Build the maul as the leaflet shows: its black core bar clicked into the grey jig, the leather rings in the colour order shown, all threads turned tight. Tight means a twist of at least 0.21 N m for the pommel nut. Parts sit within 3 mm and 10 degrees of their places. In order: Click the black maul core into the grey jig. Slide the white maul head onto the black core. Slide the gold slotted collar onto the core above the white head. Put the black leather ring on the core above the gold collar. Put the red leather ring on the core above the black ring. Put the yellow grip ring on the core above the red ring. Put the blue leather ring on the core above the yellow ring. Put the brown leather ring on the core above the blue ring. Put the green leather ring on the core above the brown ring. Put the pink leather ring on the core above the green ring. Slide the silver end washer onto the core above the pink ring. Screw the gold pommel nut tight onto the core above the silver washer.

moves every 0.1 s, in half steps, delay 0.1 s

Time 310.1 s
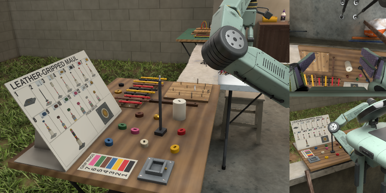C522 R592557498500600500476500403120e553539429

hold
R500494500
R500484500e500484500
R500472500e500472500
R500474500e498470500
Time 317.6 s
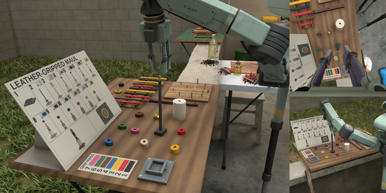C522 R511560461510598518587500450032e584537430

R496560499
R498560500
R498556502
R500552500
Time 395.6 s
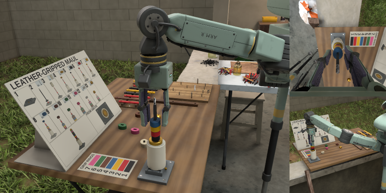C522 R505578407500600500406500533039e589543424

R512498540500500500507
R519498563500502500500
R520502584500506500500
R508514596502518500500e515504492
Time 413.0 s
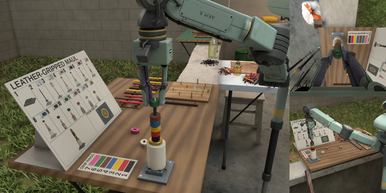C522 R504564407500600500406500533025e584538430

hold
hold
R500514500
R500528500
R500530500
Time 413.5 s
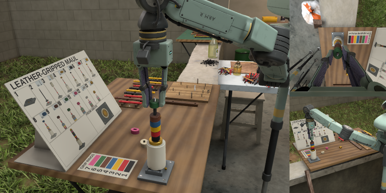C522 R504565407500600500405500533025e585539429

R500524500500500500514
R500512500
hold
hold
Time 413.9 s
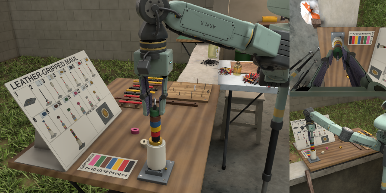C522 R504570407500600500405500533025e587541427

hold
hold
hold
hold
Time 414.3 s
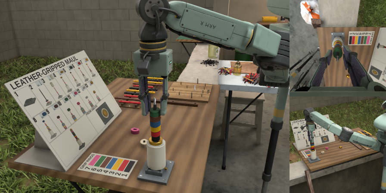C522 R504570407500600500405500533036e587541427

hold
hold
R507500519500500500503
R514500544500502500508
R520502574500508500500
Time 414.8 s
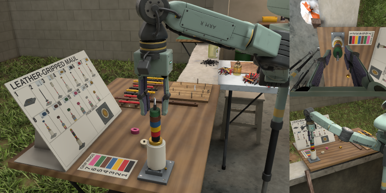C522 R505570408500600500405500533039e588541426

R517510589500518500500
R499528587500536500500
R481542572502554500497
R470550564502562498500
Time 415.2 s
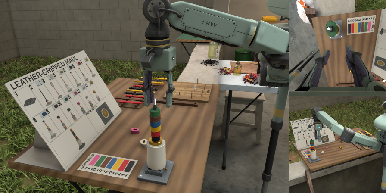C522 R508573425500600499411500546047e593540424

R469550558502562498500
R467550560502564500500
R467552558500562502500
R467552558500564500500
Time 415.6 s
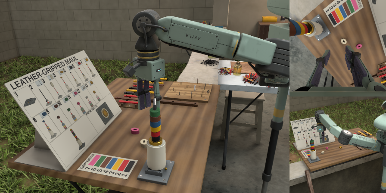C522 R501584438500600500441500581044e587547424

R468550556500562500500
R469552558502562500497
R470550556502562500500
R470548554500560500500
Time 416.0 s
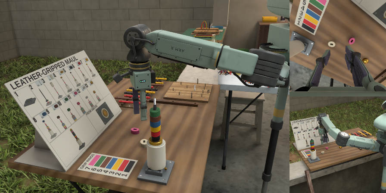C522 R494595451500600500484500599043e578553426

R470546552500556502500
R478536541500544500500
R486526528500532500500
R492512515500516502500
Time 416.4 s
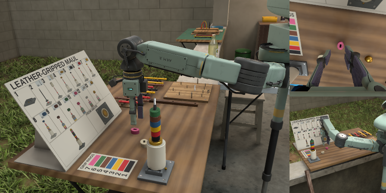C522 R488605461500600500525500597041e571559429

hold
R500500500502500500500
hold
hold
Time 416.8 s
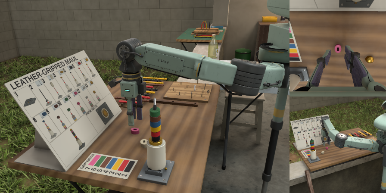C522 R487606463500600500532500595041e570560430

hold
R502510500
R502524500
R502536500
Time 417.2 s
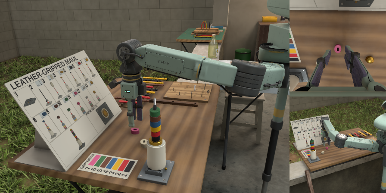C522 R487608463500600500531500595041e570561429

R502540500
R502536500
R500528500
R500514500
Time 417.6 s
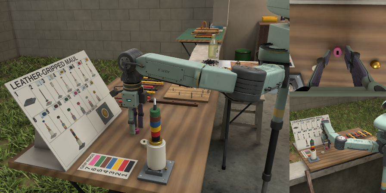C522 R488615463500600500531500595041e570564428

hold
hold
R500500500500500500473
hold
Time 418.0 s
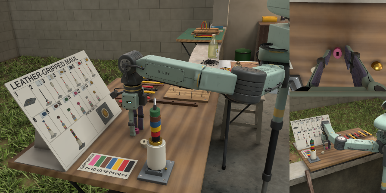C522 R488616463500600500531500595041e570565428

hold
hold
hold
hold
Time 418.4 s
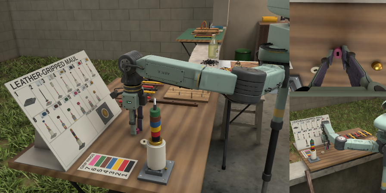C522 R488617463500600500531500595024e570565428

hold
hold
hold
hold
R500480498500498500500
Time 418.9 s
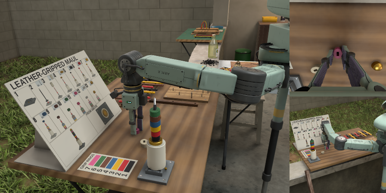C522 R488617463500600500531500595023e570565428

R501458494500496500500
R504432484500488500500
R510418471500476500500
R515412454500464500500
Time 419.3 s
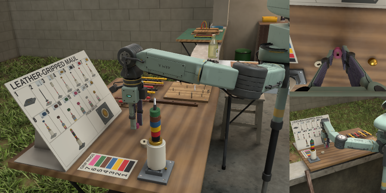C522 R488608462500600500527500596023e571561428

R519412440500454500500
R519418438500450498500
R517418436498450500500
R517420436498450500500
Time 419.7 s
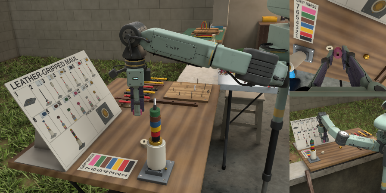C522 R492590450500600501496499600023e577551428

R520416434500448500500
R519418436500450500500
R519418436498448500500
R519424436498448500500
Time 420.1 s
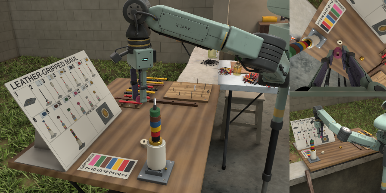C522 R496572436499600500459499591023e581542430

R520430434500448500500
R520450432500446498500
R520470430498446498500
R520488430498446500500
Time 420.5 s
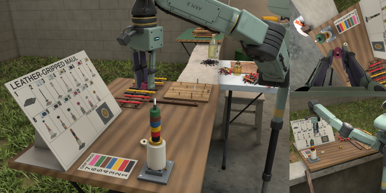C522 R500557422500600501427499568023e581535434

R519498436498450500500
R515508452498462500500
R509514467498474500500
R504510484500488500500
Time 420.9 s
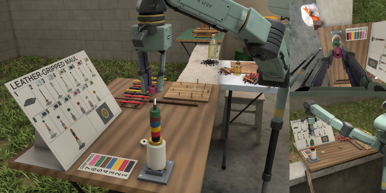C522 R504556409500600500408500538023e581535434

R501502496
hold
hold
R500510500
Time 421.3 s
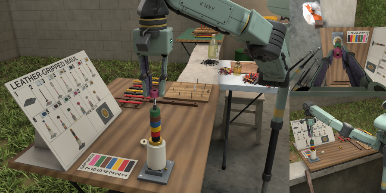C522 R505557407500600500406500533023e582535433

R500518500
R500522500
R500522500
R500522500
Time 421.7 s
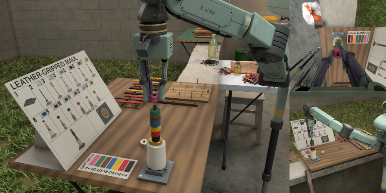C522 R505561407500600500406500533023e583536431

R500518500
R500510500
R500504500
hold
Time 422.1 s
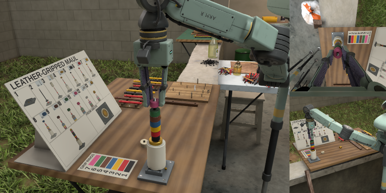C522 R505564407500600500406500533023e585538429

hold
R500510502
R500518502500500500514
hold
R500504498
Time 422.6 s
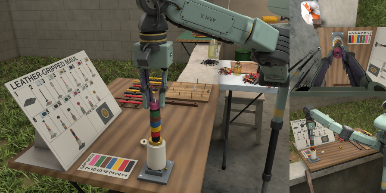C522 R505566407500600500406500533025e586539428

hold
hold
hold
R507500519
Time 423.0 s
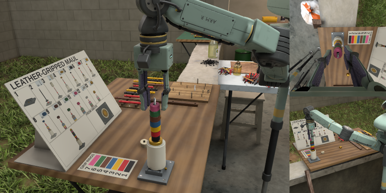C522 R505567407500600500406500533037e586539428

R514498544498500500507
R520498570498502500500e535496485
R521502590500504500508
R509512602500510500500
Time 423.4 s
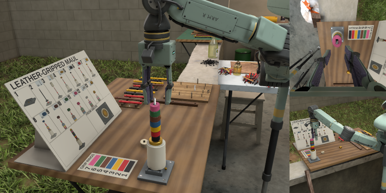C522 R508567418500600499406500534045e591538426

R495520606500516500500
R484528607500520500500
R481530604500522500500
R480530606500524500500
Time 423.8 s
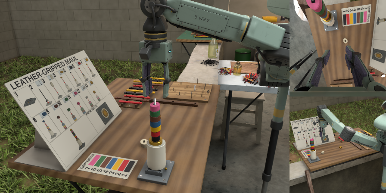C522 R506571440499600498411500545045e592538426

R481530604500522502500
R481530604500522502500
R479530604500522502500
R476530606498524502500
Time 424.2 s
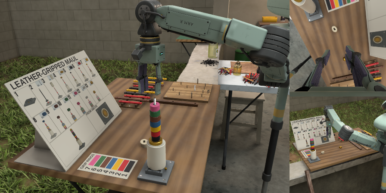C522 R502578463498600497420500560045e585539429

R475530603498524502500
R471530601500522502500
R465532600500522502500
R458532597500522502500
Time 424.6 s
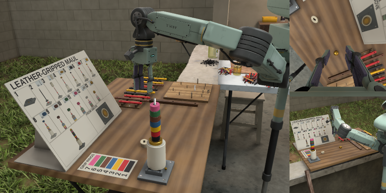C522 R496584485496600496431500572045e574540436

R452530594500524502500
R446530593499524504500
R443530587499522504500
R437530586499522504500
